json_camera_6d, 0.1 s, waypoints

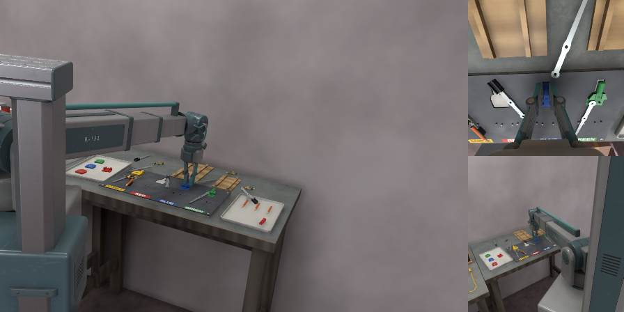R -168 94 1503, -13 94 32, 94 22 -26, 10. Base. Camera 607, 13 -94 -31
{"arm": {"position": [-0.168, 0.094, 1.503], "rotation": [0.315, -0.267, 0.911, 0.939, 0.224, -0.260], "gripper": 0.010}, "base": [0.000, 0.000, 0.000]}

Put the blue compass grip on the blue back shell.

{"arm": {"position": [-0.168, 0.094, 1.503], "rotation": [0.314, -0.257, 0.914, 0.940, 0.218, -0.262], "gripper": 0.019}, "base": [0.000, 0.000, 0.000]}
